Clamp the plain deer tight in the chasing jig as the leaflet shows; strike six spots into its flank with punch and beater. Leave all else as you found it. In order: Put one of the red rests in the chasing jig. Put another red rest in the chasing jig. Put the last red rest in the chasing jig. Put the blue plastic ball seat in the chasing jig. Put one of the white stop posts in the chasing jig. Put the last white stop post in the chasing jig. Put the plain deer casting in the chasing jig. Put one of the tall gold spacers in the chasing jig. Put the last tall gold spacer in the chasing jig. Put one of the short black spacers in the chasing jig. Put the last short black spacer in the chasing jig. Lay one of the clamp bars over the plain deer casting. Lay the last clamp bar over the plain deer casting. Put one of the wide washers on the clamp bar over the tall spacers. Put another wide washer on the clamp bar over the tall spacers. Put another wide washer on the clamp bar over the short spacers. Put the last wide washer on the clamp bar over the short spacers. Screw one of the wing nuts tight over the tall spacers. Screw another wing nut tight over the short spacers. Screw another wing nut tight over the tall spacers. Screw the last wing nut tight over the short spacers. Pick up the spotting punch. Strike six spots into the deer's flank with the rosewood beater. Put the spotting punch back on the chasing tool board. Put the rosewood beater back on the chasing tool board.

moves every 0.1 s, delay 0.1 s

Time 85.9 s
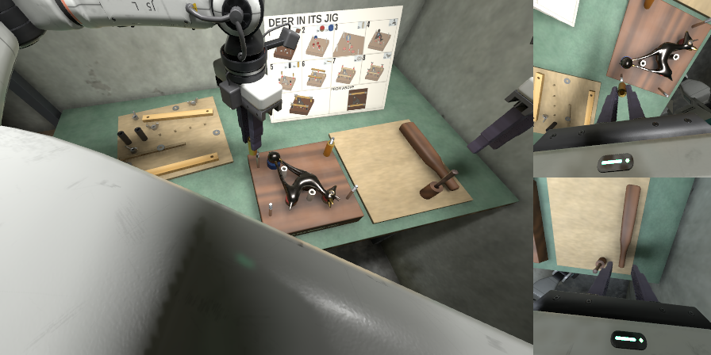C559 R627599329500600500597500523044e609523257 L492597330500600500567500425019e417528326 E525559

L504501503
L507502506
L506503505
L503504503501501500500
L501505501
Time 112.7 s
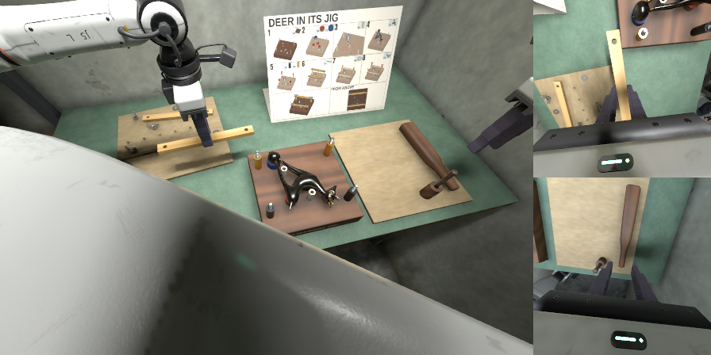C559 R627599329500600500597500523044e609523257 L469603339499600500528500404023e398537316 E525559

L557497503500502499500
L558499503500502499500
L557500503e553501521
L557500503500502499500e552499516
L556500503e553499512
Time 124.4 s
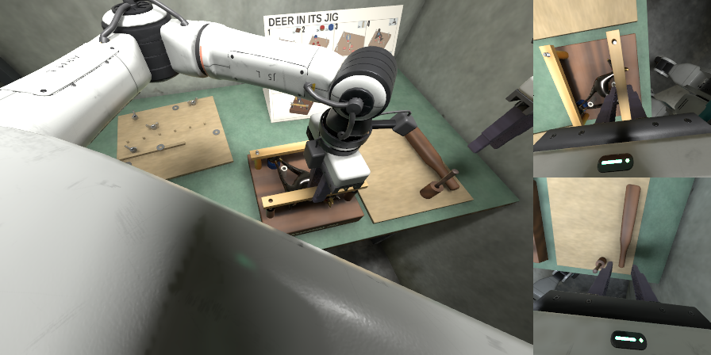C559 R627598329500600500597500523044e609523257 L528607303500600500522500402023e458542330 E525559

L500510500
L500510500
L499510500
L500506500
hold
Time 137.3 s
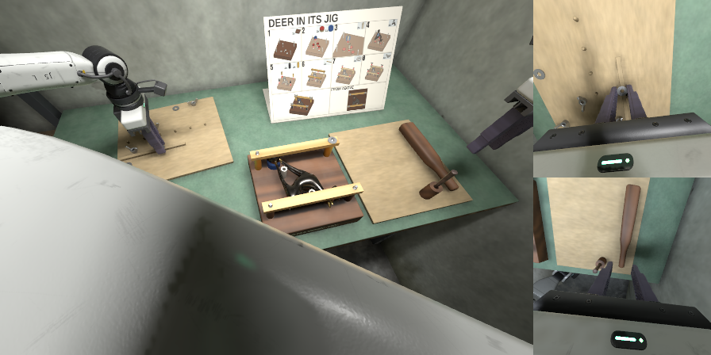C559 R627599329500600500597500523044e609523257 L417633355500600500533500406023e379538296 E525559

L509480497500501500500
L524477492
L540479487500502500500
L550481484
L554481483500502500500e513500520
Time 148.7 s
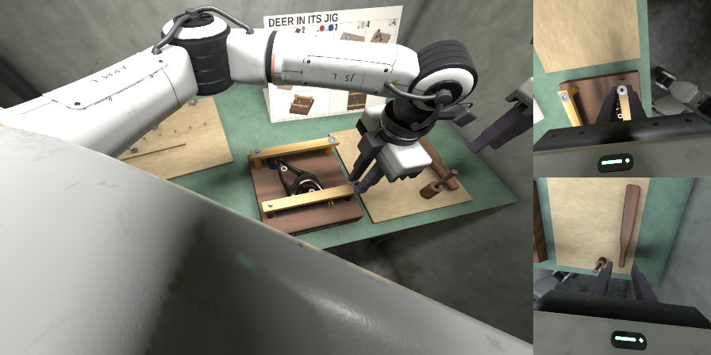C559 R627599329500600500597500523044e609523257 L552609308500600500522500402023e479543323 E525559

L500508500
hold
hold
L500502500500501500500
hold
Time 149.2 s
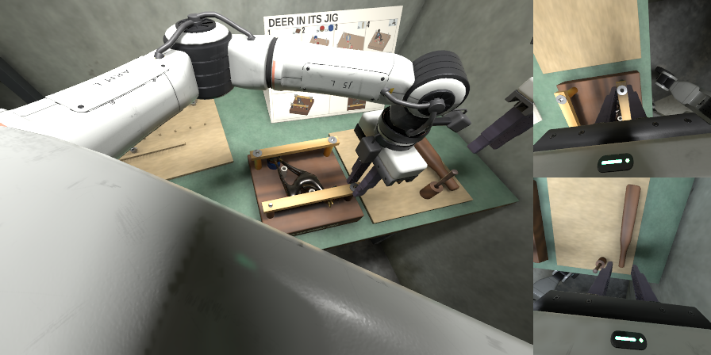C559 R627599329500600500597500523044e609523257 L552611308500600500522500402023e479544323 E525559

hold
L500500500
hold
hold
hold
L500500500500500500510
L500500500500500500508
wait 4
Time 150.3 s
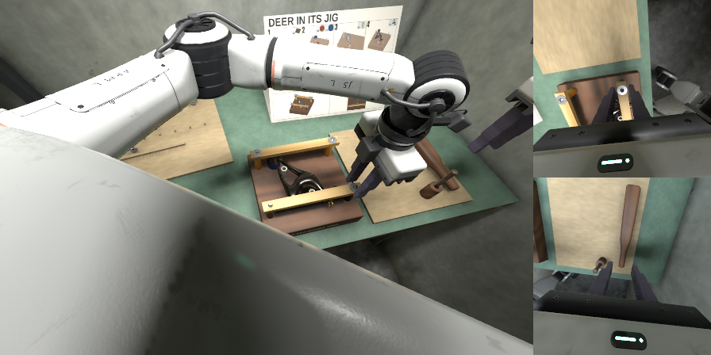C559 R627599329500600500597500523044e609523257 L552611308500600500521500402031e479544323 E525559

hold
L500494500
L500485500
L500474500
L500466500
L500468500
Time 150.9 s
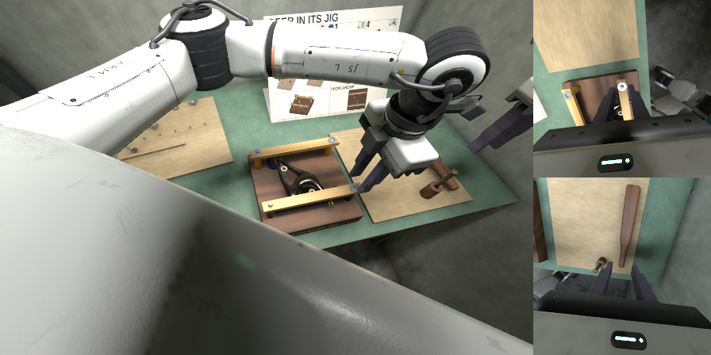C559 R627599329500600500597500523044e609523257 L552600308500600500521500402031e479538323 E525559

L500477500
L500487500
hold
hold
hold
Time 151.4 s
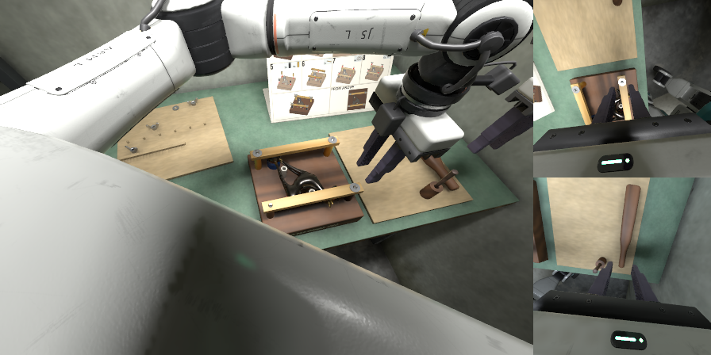C559 R627599329500600500597500523044e609523257 L552594308500600500521500402031e479535323 E525559

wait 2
B500500494
B500500485
B500500482
B500500488
hold
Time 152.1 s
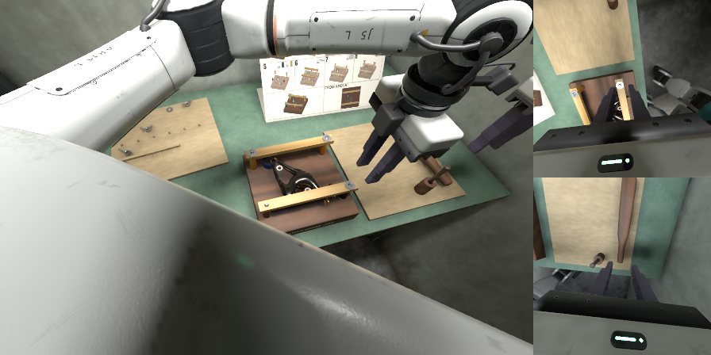C559 R627599329500600500597500523044e609523257 L552594308500600500521500402031e479535323 E525559

hold
hold
hold
hold
E502500
E509500
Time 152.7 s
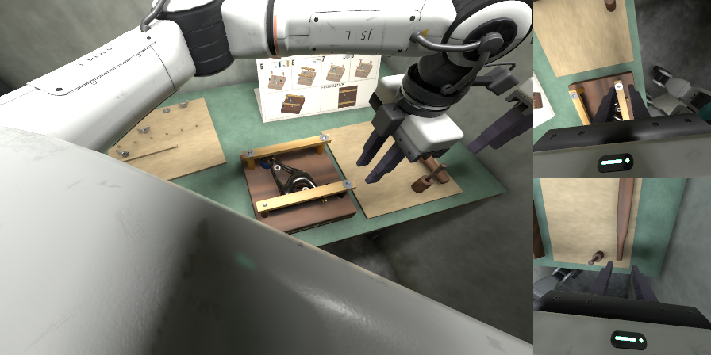C559 R627599329500600500597500522044e609523257 L553594308500600500521500402031e479535323 E525559

E513499
hold
hold
hold
hold
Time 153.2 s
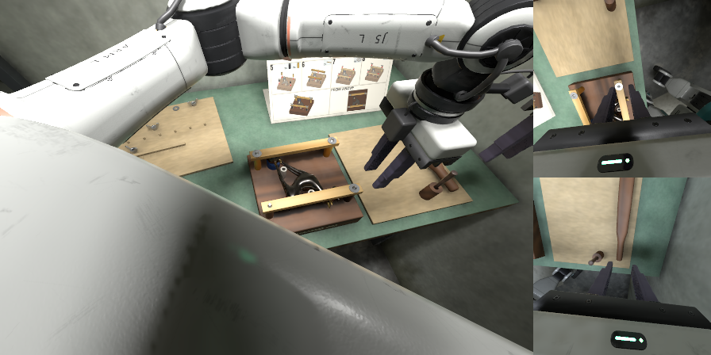C559 R632599323500600500598500518044e610523252 L556594306500600500517500401031e483535324 E528559

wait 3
L490502507500498500507
L478504516500496500500
L464507525500493500500
L455509532500491500500
L450510536500491500500
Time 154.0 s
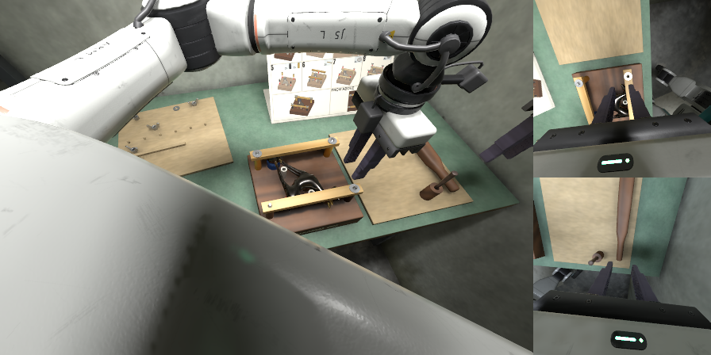C559 R632599323500600500598500518044e610523252 L542596316501600500526500403038e468537331 E528559

L449510536500491501500
L448510536500490501500
L448510536500490501500
L449510536500490501500
L449510536500491500500
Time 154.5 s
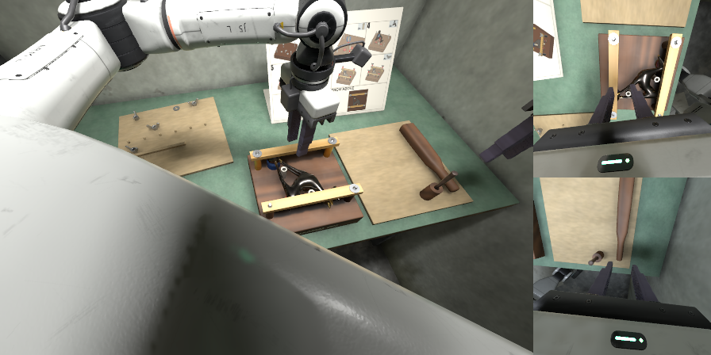C559 R632599323500600500598500518044e610523252 L513602336500600500543500410038e438540333 E528559

L449510537500491500500
L449510537500490501500
L449511536500490501500
L449512536500490500500
L449512536500490500500
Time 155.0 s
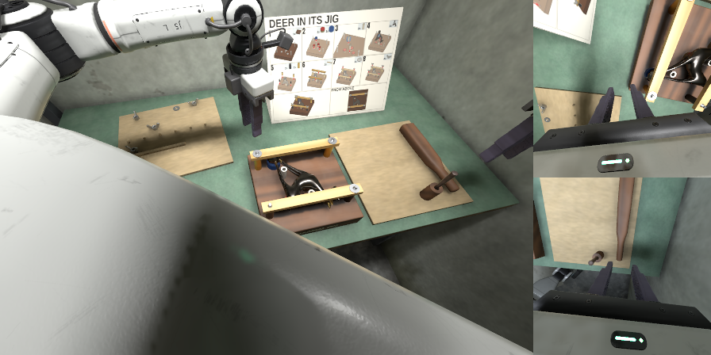C559 R632599323500600500598500518044e610523252 L485608355500600500559500419038e415541327 E528559

L450512536500490500500
L449513536500490501500
L449512537501491501500
L449512536501491501500
L449512536501490500500e492497496
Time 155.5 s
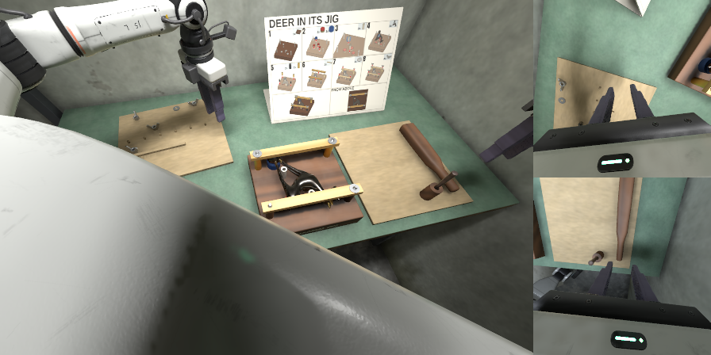C559 R632599323500600500598500518044e610523252 L457615375500600499573500431038e404542322 E528559

L449512536501490500500
L450512537501490500500
L450513536500490501500
L452513535501491501500
L458512530501492501500
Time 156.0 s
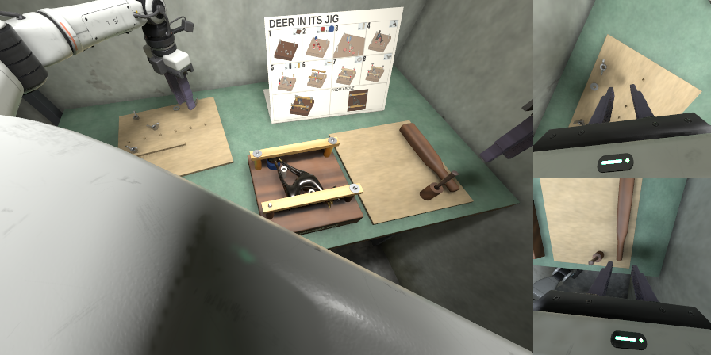C559 R632599323500600500598500518044e610523251 L429621394500600499584499446038e408543324 E528559

L466512526501493500500
L478515518501496500500
L490520509501498501500
L497517503
hold
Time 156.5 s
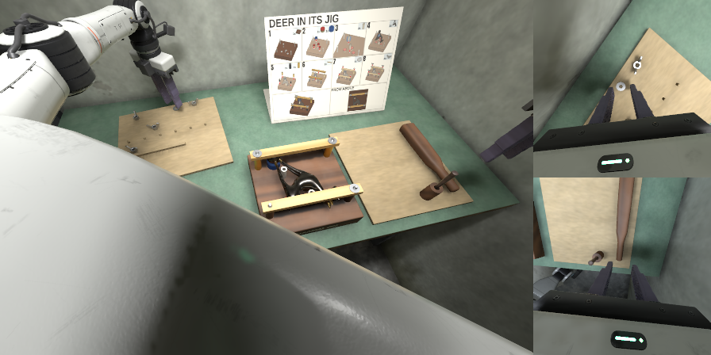C559 R632599323500600500598500518044e610523251 L418630402500600500588500453038e420548328 E528559

hold
hold
hold
hold
L500507503
L500514503
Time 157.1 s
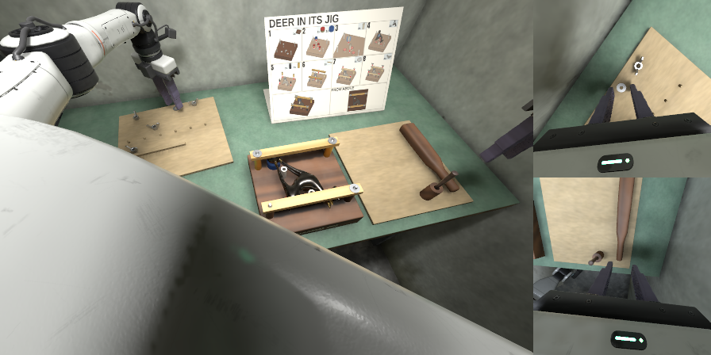C559 R632598323500600500598500518044e610523252 L418631403500600500588500453038e422549329 E528559

L501511502
hold
L500500500
hold
L500500500500500500462
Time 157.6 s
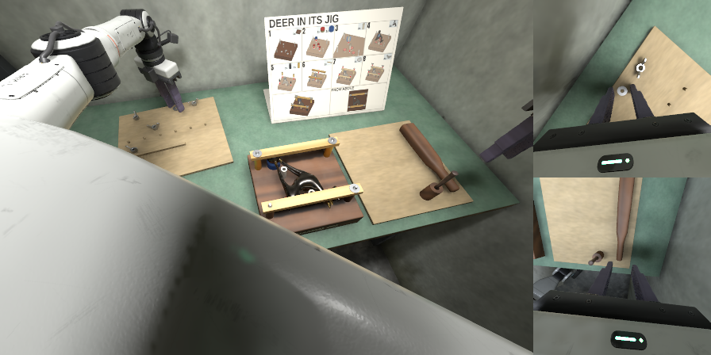C559 R632598323500600500598500518044e610523252 L418634403500600500588500453038e427550330 E528559

hold
hold
hold
hold
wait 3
L502492498500501500500
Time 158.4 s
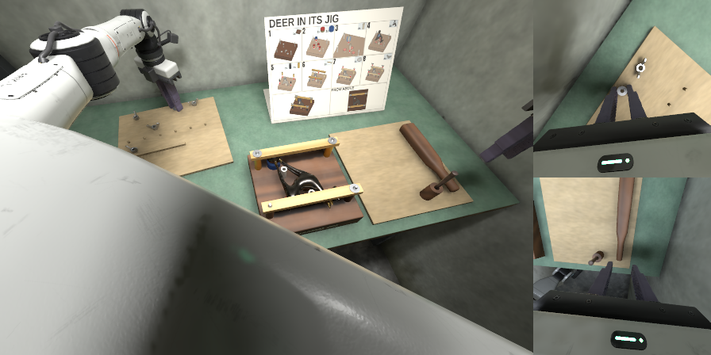C559 R632599323500600500598500518044e610523252 L418634403500600500588500453023e427550330 E528559

L504484495
L507483489500502500500
L514489482500504499500
L518493476499505499500
L520493473499506500500
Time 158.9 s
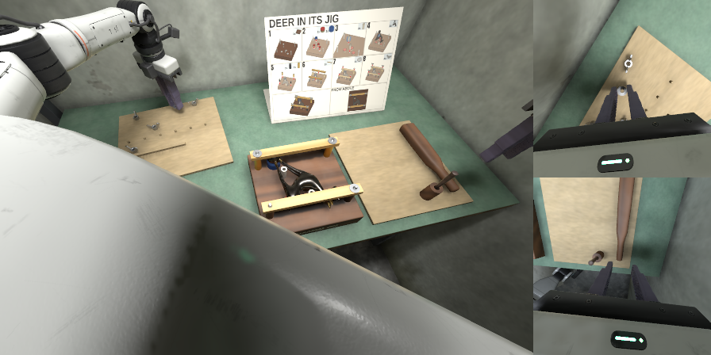C559 R632599323500600500598500518044e610523252 L423627396500600501585501448023e408546323 E528559

L526491465499508500500
L533490457499510499500
L536489453499511499500
L537488452499511499500
L538488451499511499500
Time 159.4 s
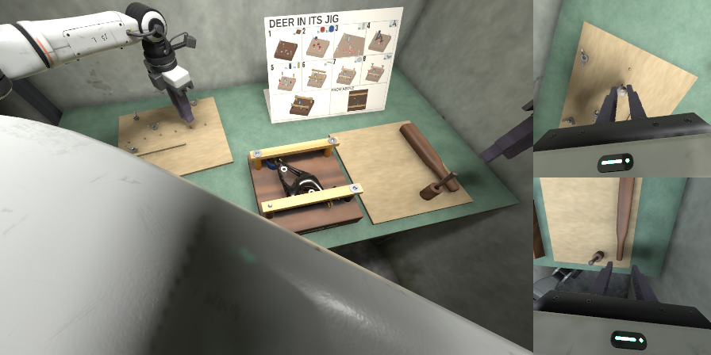C559 R632599323500600500598500518044e610523252 L440621373500600501575501434023e394542314 E528559

L538488451498511500500
L537488452498511500500
L537488452499511499500
L537489452499511499500e504497504
L537489452499511500500e510499509
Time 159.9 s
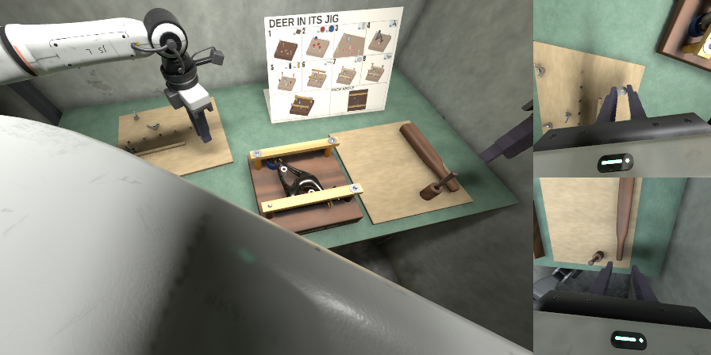C559 R632599323500600500598500518044e610523252 L460615347500600501560501420023e393540313 E528559

L538488452499511500500e516502513
L538488451499511500500e520502516
L537488452499511499500
L537488452499511500500
L537488452499511500500
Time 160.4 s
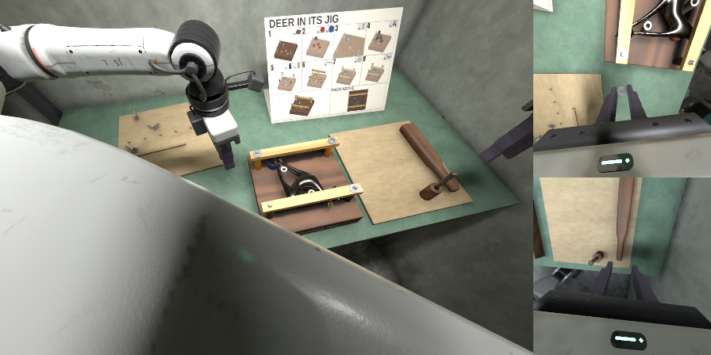C559 R632599323500600500598500518044e610523252 L480608321500600501542501409023e405542322 E528559

L536489453499511500500
L534491454499511500500
L532494458499509499500e552501515
L523500469499506499500
L514506481499504499500
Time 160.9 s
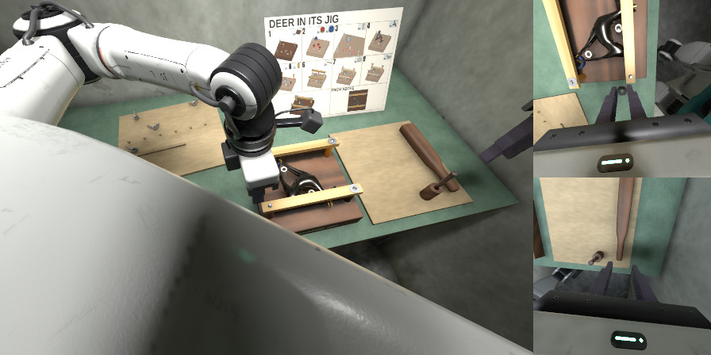C559 R632599323500600500598500518044e610523252 L497605298500600500526500403023e430544332 E528559

L506506492
L502503498500501500500
hold
L500500500500500500500
hold
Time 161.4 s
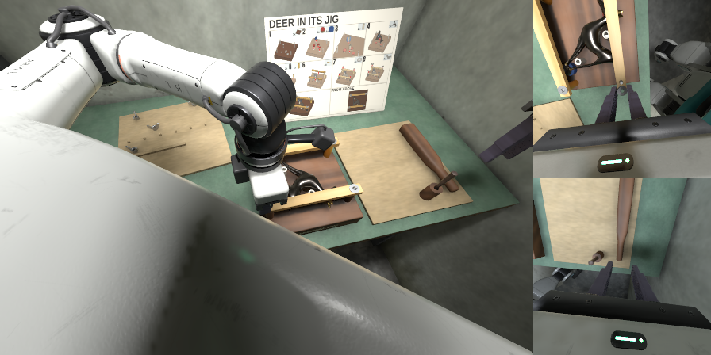C559 R632599323500600500598500518044e610523252 L499607296500600500524500403023e433545332 E528559

L506500502
L512502503
L510503502
L505504501
L501505501
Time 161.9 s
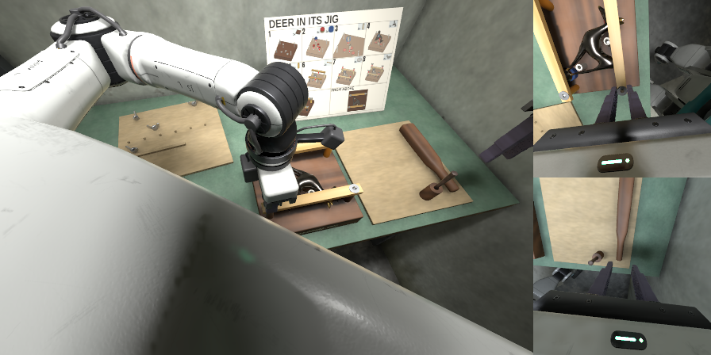C559 R632599323500600500598500518044e610523252 L503608297500600500524500403023e437546333 E528559

L500507500
L500508500
L500508500
hold
hold
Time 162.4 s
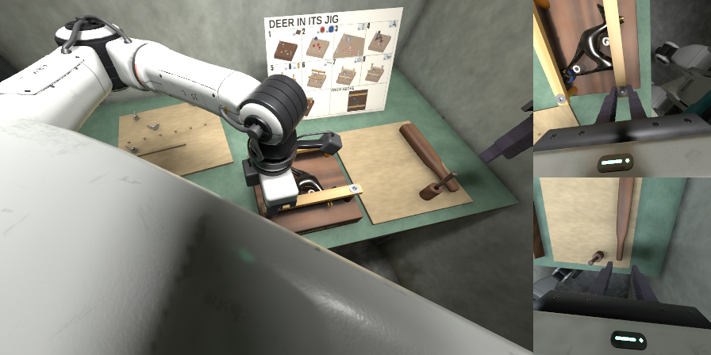C559 R632599323500600500598500518044e610523252 L503611297500600500524500403023e437548332 E528559

hold
L500501500500500500510
L500501500500500500508
hold
hold
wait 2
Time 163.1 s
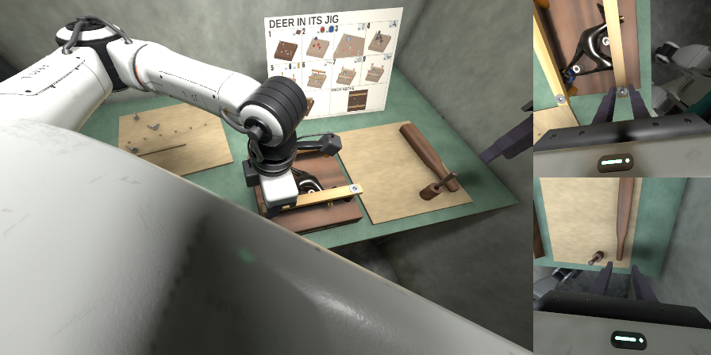C559 R632599323500600500598500518044e610523252 L503611297500600500524500403031e437548332 E528559

L499494501
L497484503
L488482510500496500500
L475488521500490500500
L464496531500484500500
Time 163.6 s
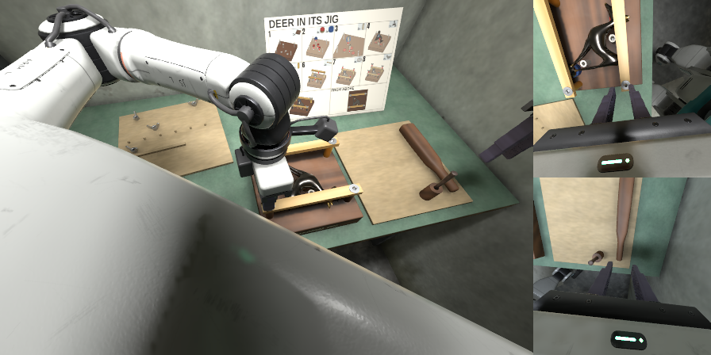C559 R632599323500600500598500518044e610523252 L497605302500600500531500405031e428544331 E528559

L457503535500480500500
L455507537500479500500
L455509538500480501500
L454509538500480501500
L454508538501480501500
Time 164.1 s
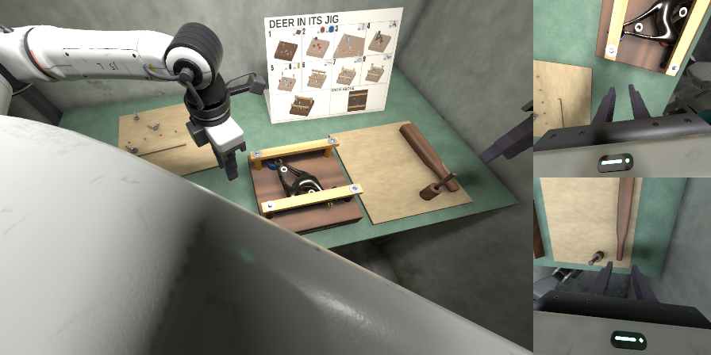C559 R632599323500600500598500518044e610523252 L473608322500600499564499423031e398541317 E528559

L455508538501480500500
L455508538500480500500
L455508538500480501500
L455508538501481501500
L455508538501481500500
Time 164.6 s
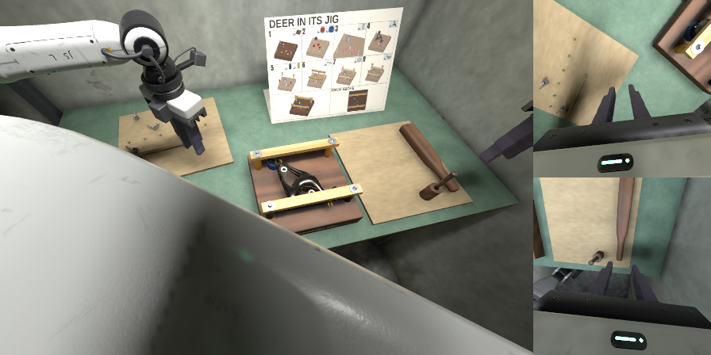C559 R632599323500600500598500518044e610523252 L448613343500600499588500452031e384537304 E528559

L455508538501480500500
L455508539501480501500
L455509538500480501500
L455509538500480500500
L455508538501481500500
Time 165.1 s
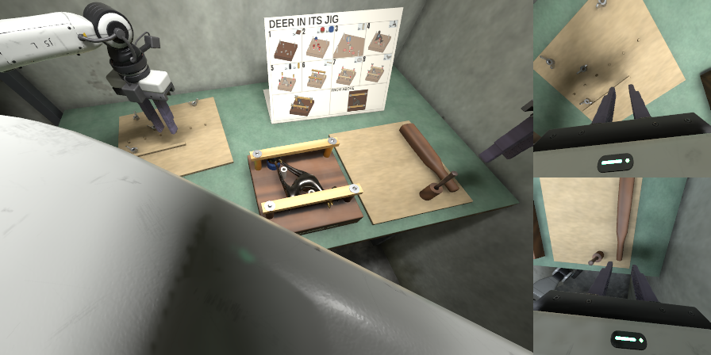C559 R632599323500600500598500518044e610523252 L423617363501600499599499489031e382537302 E528559

L458508536501481501500
L463509532501483501500e509503513
L473512524501487501500
L486516514
L495516505
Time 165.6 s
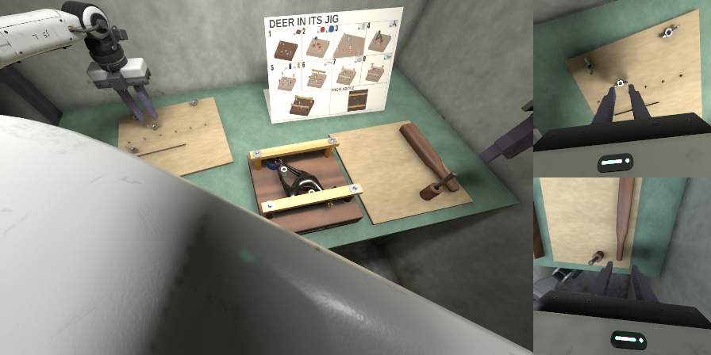C559 R632599323500600500598500518044e610523252 L406623378500600499599500515031e387539307 E528559

hold
hold
hold
hold
L501491500
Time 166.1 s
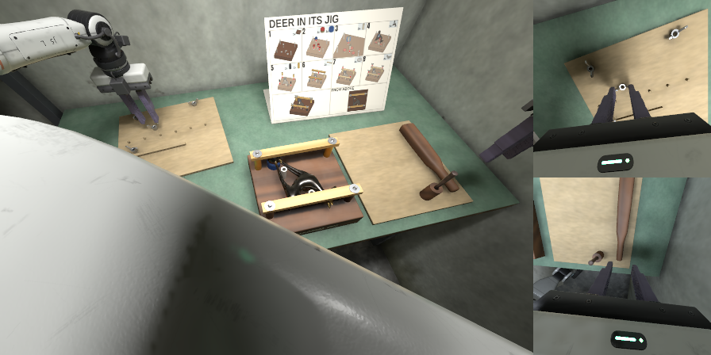C559 R632599323500600500598500518044e610523252 L405625378500600500599500515031e387540307 E528559

L501484500500501500500
L500487500500509500500
L500495500500520500500
L500498500500531500500
L500499499500540500500
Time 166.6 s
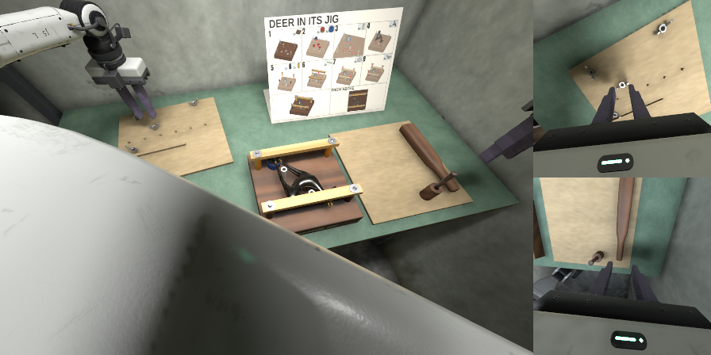C559 R632599323500600500598500518044e610523252 L405620378500600500599500486031e386539306 E528559

L500499499500544500500
L500500500500544500500
L500502500500544500500
L501503500500543500500
L501502500500536500500
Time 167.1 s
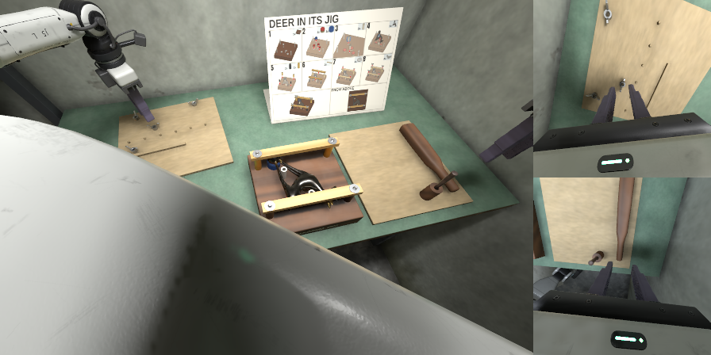C559 R632599323500600500598500518044e610523252 L405621378500600500557500418031e386539306 E528559

L500503500500526500500
L500509500500514500500
L500515500500505500500
L500511500
hold
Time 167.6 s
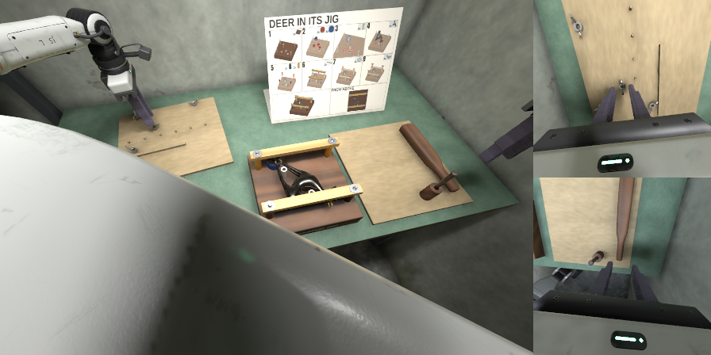C559 R632599323500600500598500518044e610523252 L405625378500600500535500406031e387540307 E528559

hold
L500508500500503500500
L500516500500505500500
L500519500500504500500
L500516500
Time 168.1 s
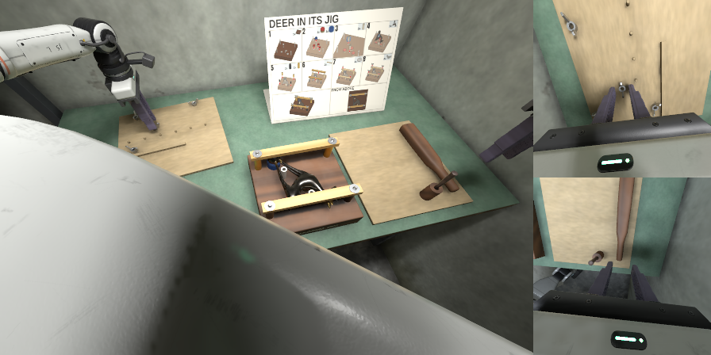C559 R632599323500600500598500518044e610523252 L406631378500600500530500405031e388542308 E528559

L499509499
L500503500
hold
L500500500500500500469
hold
hold
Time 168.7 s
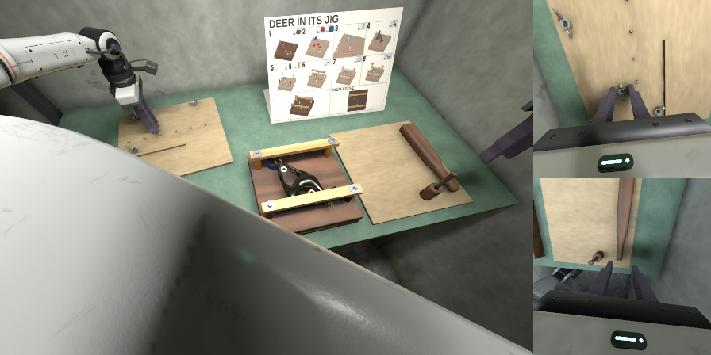C559 R632599323500600500598500518044e610523252 L405633378500600500530500405031e388543308 E528559

hold
hold
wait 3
L503489499
L510479497500499500500
L527478493500497500500
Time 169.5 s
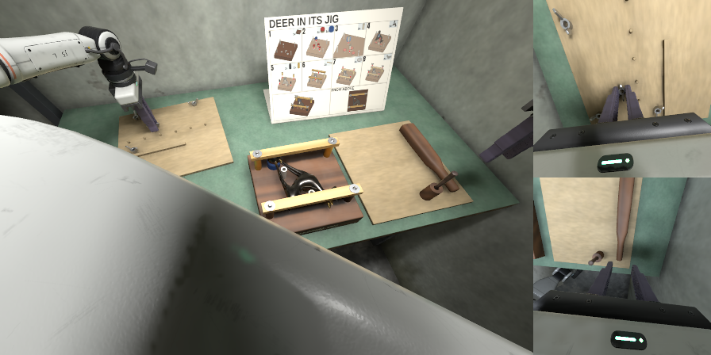C559 R632599323500600500598500518044e610523251 L407630377500600500530500405016e387541307 E528559

L544482489499494500500e502494503
L555486486499493500500
L560487484499493500500
L560488483499493500500
L560488484500493500500
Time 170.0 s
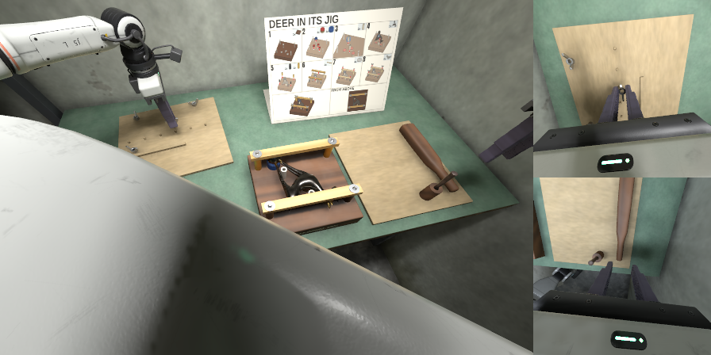C559 R632599323500600500598500518044e610523252 L433621371499600500541500409016e391541311 E528559

L560488484500493499500
L561488484500493499500
L560488484500493500500e529500522
L560488484499493500500
L560487484499493499500
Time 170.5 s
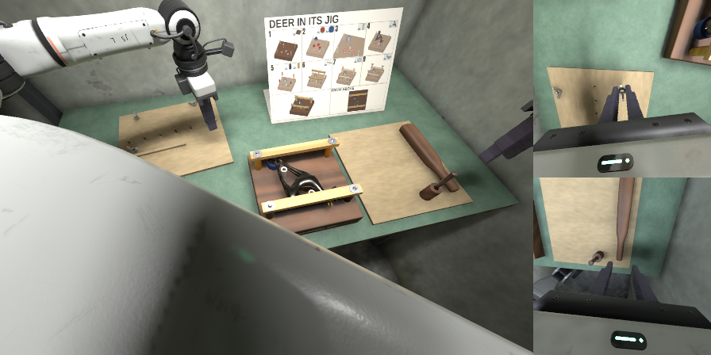C559 R632599323500600500598500518044e610523252 L466614362499600500552501415016e405542322 E528559

L560488484500493499500
L559488484500493500500
L560488484500493500500
L560488484500493499500
L560488485500493499500
